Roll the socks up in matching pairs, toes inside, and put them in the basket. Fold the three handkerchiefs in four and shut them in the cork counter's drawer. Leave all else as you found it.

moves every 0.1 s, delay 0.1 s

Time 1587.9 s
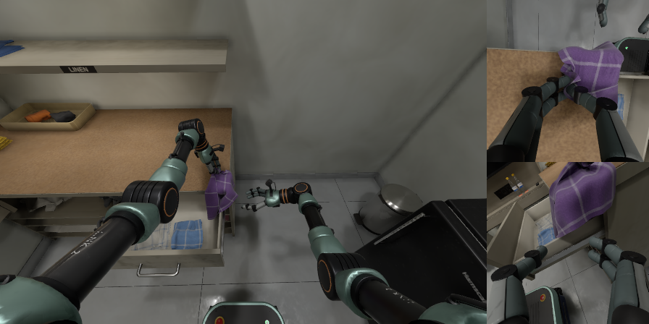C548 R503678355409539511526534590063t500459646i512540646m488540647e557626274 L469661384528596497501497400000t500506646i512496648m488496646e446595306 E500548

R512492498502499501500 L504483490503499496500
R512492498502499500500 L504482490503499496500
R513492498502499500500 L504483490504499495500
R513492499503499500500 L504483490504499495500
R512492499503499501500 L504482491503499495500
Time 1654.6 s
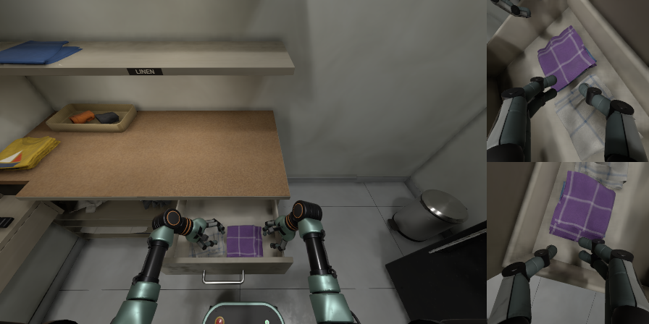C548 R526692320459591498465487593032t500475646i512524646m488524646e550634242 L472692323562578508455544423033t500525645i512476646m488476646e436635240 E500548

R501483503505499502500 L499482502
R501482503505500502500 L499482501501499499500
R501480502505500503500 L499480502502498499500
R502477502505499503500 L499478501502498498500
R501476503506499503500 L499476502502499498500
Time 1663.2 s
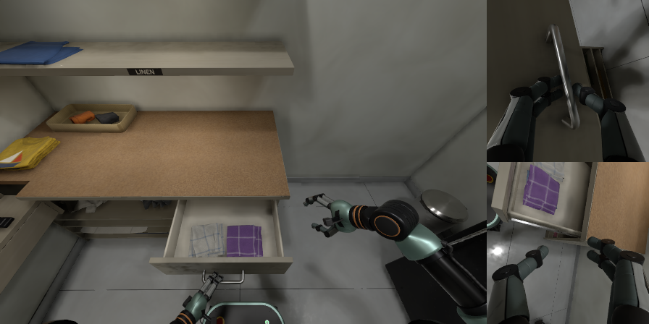C548 R557645323456579544480444580059t500461645i512537646m488538646e617607227 L473705286546549574474587459011t500514645i512485647m488486646e445617189 E500548

Lt500496500m500504500
Lt500496500m500504500
Lt500496500m500504500
Lt500501500m500504500
Lm500504500
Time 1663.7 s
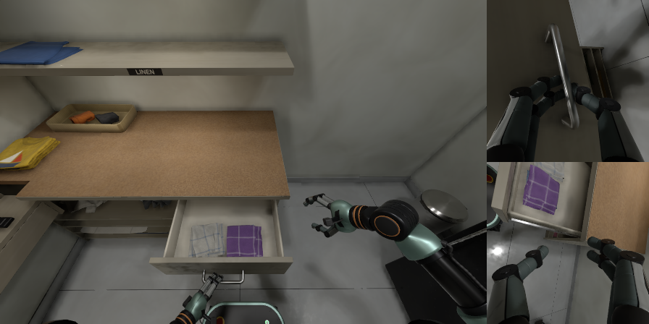C548 R557645323456579544480444580059t500461645i512537646m488538646e617607227 L473705286546549574474587459004t500509645i512484647m488491646e445618189 E500548

Lt500491496i500507498m500505498
Lt500481491i500514495m500511494
Lt500475486i500519492m500515491
Lt500478487
Li500519492m500512494
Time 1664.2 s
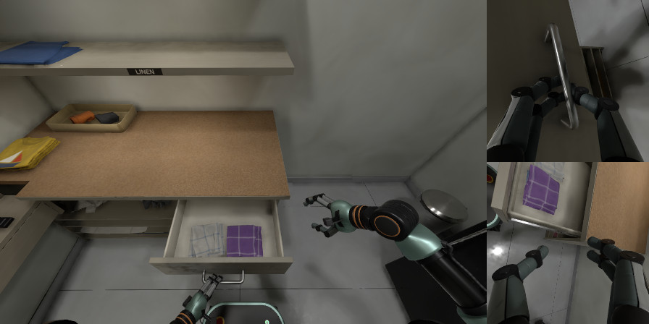C548 R557645323456579544480444580059t500461645i512537646m488538646e617607227 L473705286546549574474587458000t500506644i512487646m488499643e445618190 E500548

Lt500480488i500515493
hold
Lt500480488
hold
Li500512494
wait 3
L499497502
L499497504
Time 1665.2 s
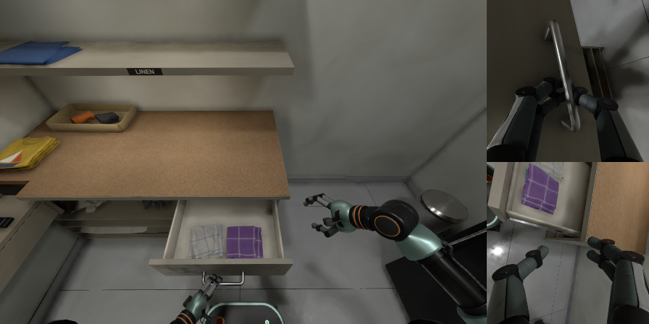C548 R557645323456579544480444580059t500461645i512537646m488538646e617607227 L474706286546549574474587459000t500504643i512494644m488500643e446618190 E500548

L499497506500500500500
L499497508
L499497513
L499497517
L499496518m500512494
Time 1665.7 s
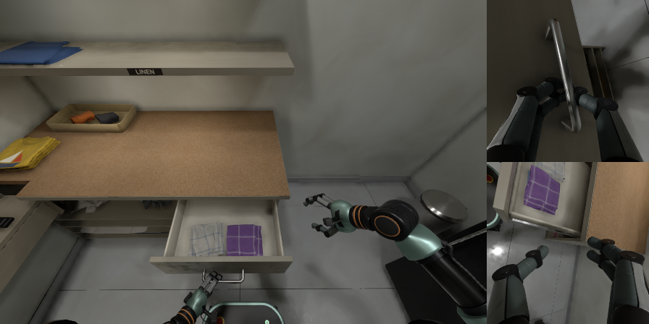C548 R557645323456579544480444580059t500461645i512537646m488538646e617607227 L473706290546549574474587459000t500504643i512497643m488500643e445620193 E500548

L499496519
L499497521
L499497524
L499496526
L499496526i500508496
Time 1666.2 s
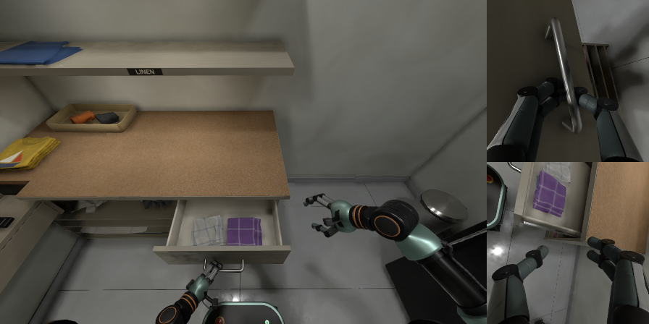C548 R557645323456579544480444580059t500461645i512537646m488538646e617607227 L474706299546549574474587459000t500504643i512497643m488500643e445623198 E500548

L499497526t500479488
L499497525
L499497525
L499497525
L499497526
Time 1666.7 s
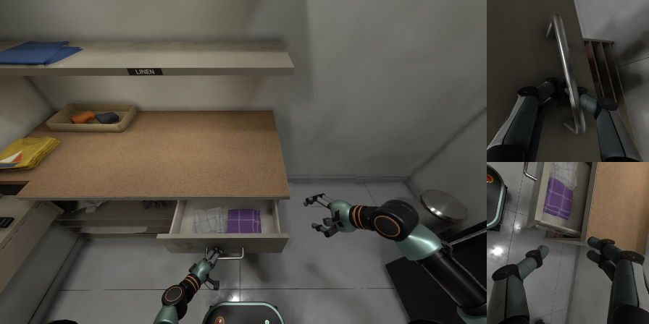C548 R557645323456579544480444580059t500461645i512537646m488538646e617607227 L474705312547548574474588459000t500504643i512497642m488501643e445628206 E500548

L499497525
L499497525
L499497525
L499497526
L499497525
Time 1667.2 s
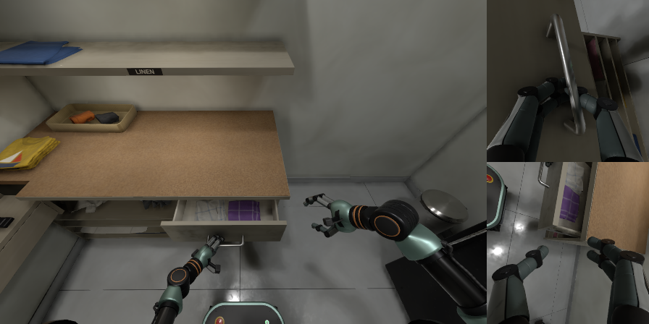C548 R557645323456579544480444580059t500461645i512537646m488538646e617607227 L474705324547548574474588459000t500504643i512497642m488501643e445631216 E500548

L499497525
L499497525
L499497525
L499497525
L499497525
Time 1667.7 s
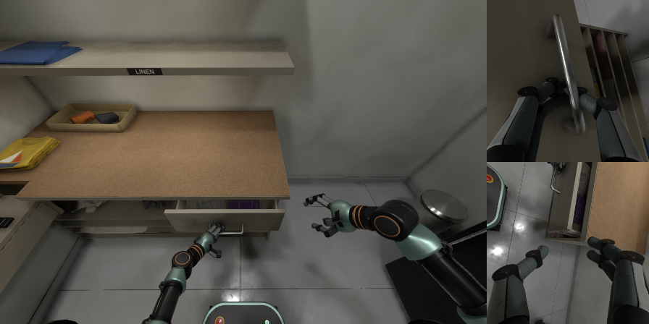C548 R557645323456579544480444580059t500461645i512537646m488538646e617607227 L474705337547548574474588459000t500504643i512497642m488501643e444634227 E500548

L499497524
L499497520
L499497515
L499497512
L499497512
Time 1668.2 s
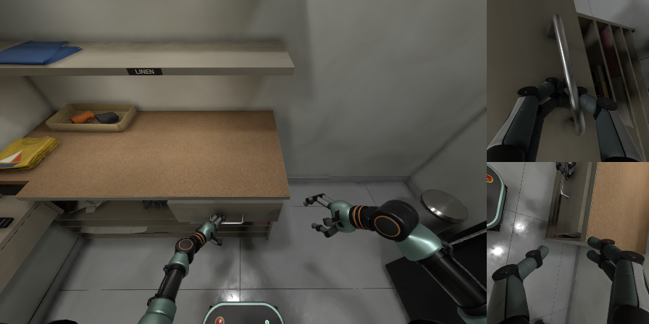C548 R557645323456579544480444580059t500461645i512537646m488538646e617607226 L474705348547548574474588459000t500504643i512497642m488501643e444635238 E500548

L499497513
L499497513
L499497512
L499497512
L499497511
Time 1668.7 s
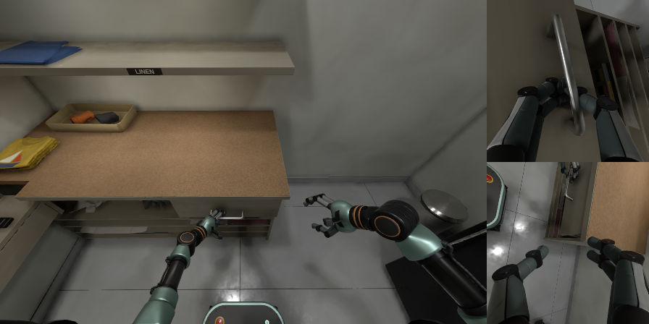C548 R557645323456579544480444580059t500461645i512537646m488538646e617607226 L474705354547548574474588459000t500504643i512497642m488501643e443634244 E500548

L499497509
L499497508
L499497507
L499497507
L499497507
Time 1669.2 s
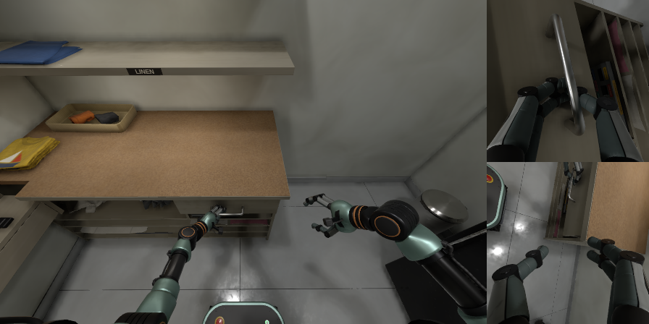C548 R557645323456579544480444580059t500461645i512537646m488538646e617607226 L474705358546548574474588459000t500503643i512497642m488501643e443634248 E500548

L499497505
hold
hold
hold
L499498502
L499498504
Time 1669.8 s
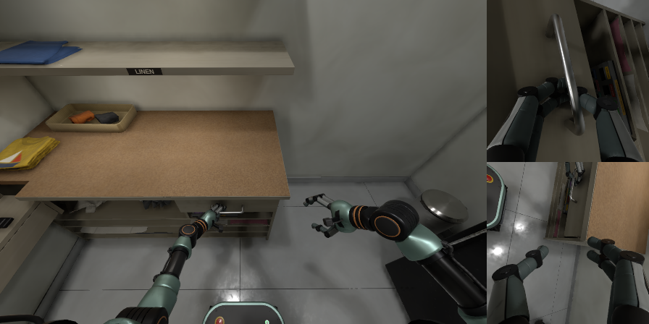C548 R557645323456579544480444580059t500461645i512537646m488538646e617607226 L474705360546548574474588459000t500504643i512497642m488501643e443634249 E500548

L499498505
L500498505
L500499505
L500499504
L500499504
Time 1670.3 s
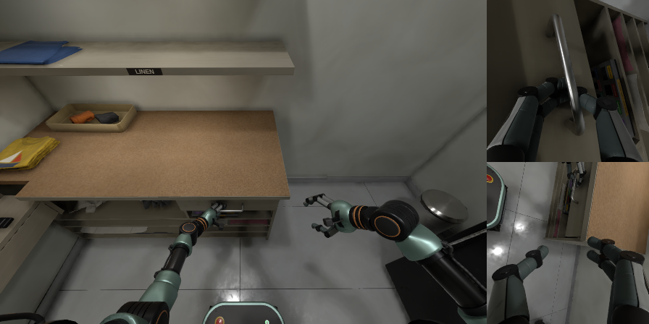C548 R557645323456579544480444580059t500461645i512537646m488538646e617607226 L474706363546548574474588459000t500503643i512497642m488500643e443633253 E500548

L500499504
hold
hold
L500499499m500512494
hold
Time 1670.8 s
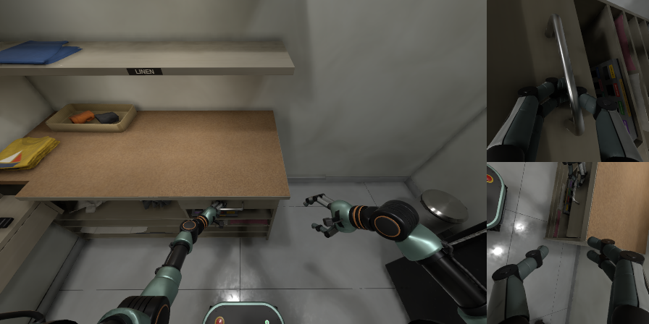C548 R557645323456579544480444580059t500461645i512537646m488538646e617607226 L474706364546548574474588459000t500503643i512497643m488500643e443633254 E500548

hold
L500499501
L500499502
L500498502
hold
hold
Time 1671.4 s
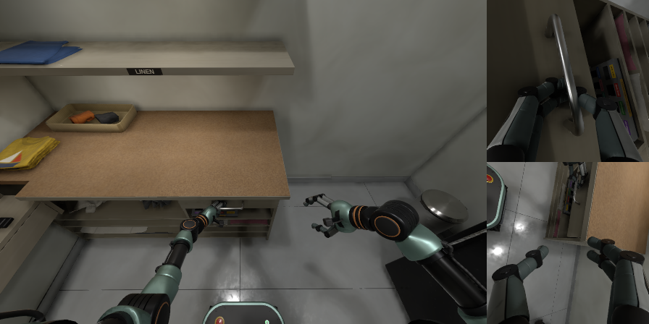C548 R557645323456579544480444580059t500461645i512537646m488538646e617607226 L474706365546548574474587459000t500503643i512497643m488500644e443633255 E500548

hold
L500499501
L500499502
L500498502t500480488
Li500509496
hold
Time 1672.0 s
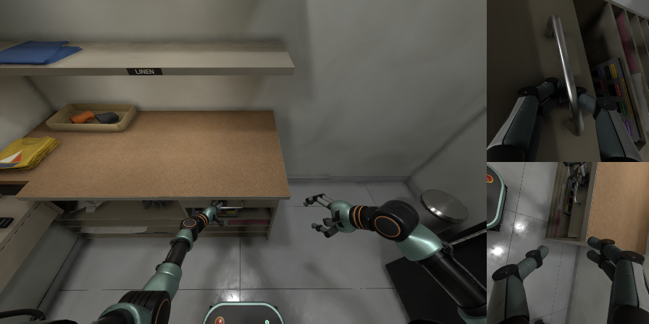C548 R557645323456579544480444580059t500461645i512537646m488538646e617607226 L474706366546549574474587459000t500503643i512497643m488500644e443632257 E500548

R500498498
Lm500513493
hold
L500499500
L500499501
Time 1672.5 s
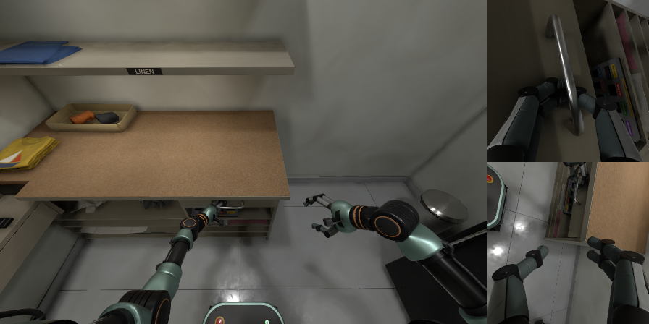C548 R557645323456579544480444580059t500461645i512537646m488538646e618606226 L474706366546548574474587459000t500503643i512497643m488500644e443632257 E500548

L499498501
Li500509495
Lt500479487
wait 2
L500499499
L500499501
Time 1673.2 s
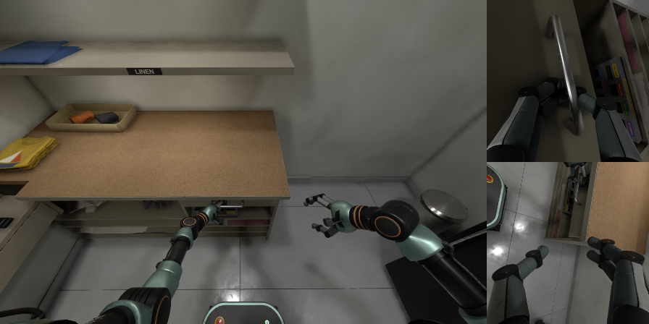C548 R557645323456579544480444580059t500461645i512537646m488538646e618606226 L474706367546548574474588459000t500503643i512497643m488500644e443632258 E500548

hold
hold
hold
L500498501t500482489i500507496m500511494
L500498503t500487494i500503499m500507497
Lt500491496i500501500m500504499
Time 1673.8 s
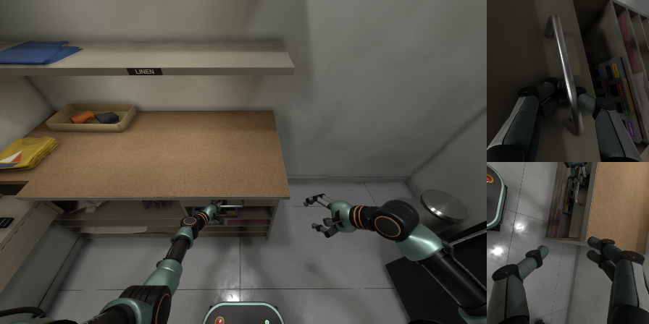C548 R557645323456579544480444580059t500461645i512537646m488538646e618607226 L474706368546549574474587459000t500502643i512497643m488500644e443632259 E500548

Lt500488494i500502499m500506498
Lt500485492i500505498m500507497
Lt500483490i500507496m500509495
Lt500482489
Lt500493495i500498499m500499499
L499499501t500515501i500483503m500481503
L499498500t500526502i500477504m500474504
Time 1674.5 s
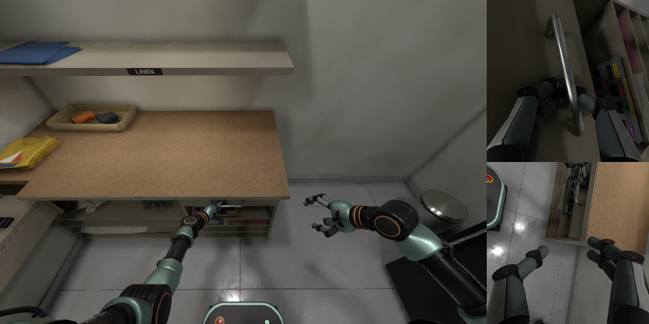C548 R557645323456579544480444580059t500461645i512537646m488538646e617607227 L474706369546549574474587459000t500505643i512493643m488499642e443632260 E500548

L499498499t500525502i500474503m500466504
L499499499t500521501i500482501m500465504
L499498501m500464503
Lm500465503
L500497504i500498500m500466503
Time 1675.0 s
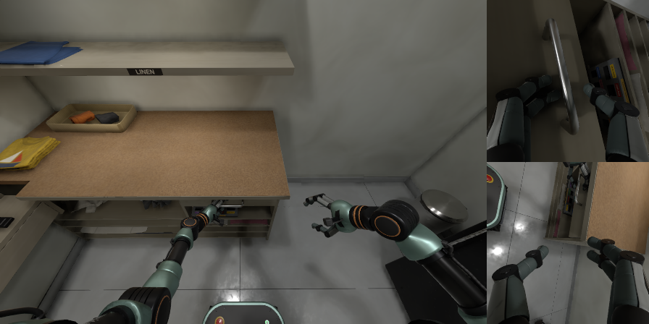C548 R557645323456579544480444580059t500461645i512537646m488538646e617607227 L474706367546549574474587458043t500534646i512467647m488480642e443632259 E500548

L500496505m500466503
Lm500465502
Lm500465502
L500495507m500465502
Lm500464502
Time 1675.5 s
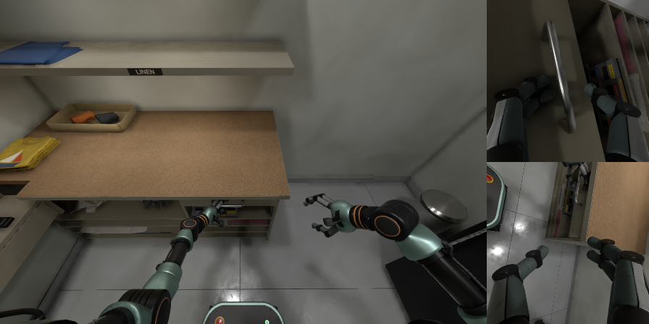C548 R557645323456579544480444580059t500461645i512537646m488538646e617607227 L474707366546549574474587458049t500535646i512466647m488472643e443632258 E500548

Lm500463502
L500495508m500463501
Lm500462501
hold
hold
hold
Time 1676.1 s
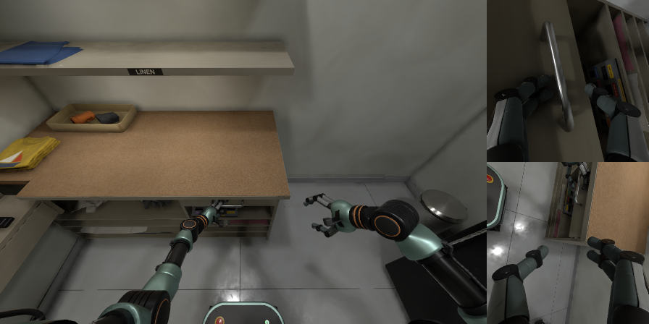C548 R557645323456579544480444580059t500461645i512537646m488538646e618607227 L473707365546549574474587458050t500535646i512466647m488469645e443632258 E500548

L501494509
hold
Lm500463499
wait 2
L501494507
L500493504
L499494501
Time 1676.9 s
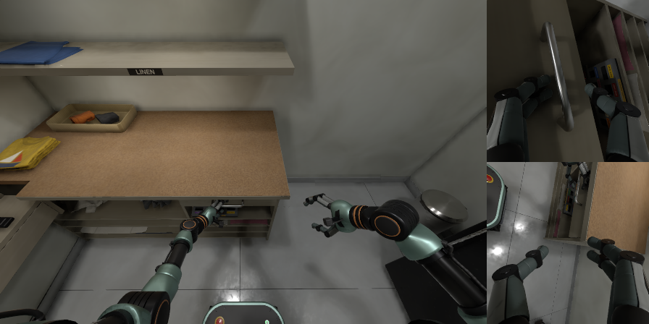C548 R557645323456579544480444580059t500461645i512537646m488538646e618607227 L473707365546549574474587458051t500535646i512466647m488467646e443633257 E500548

L497494500
L497495499
L496496498m500477498
L495495496m500483498
L494494495m500491499
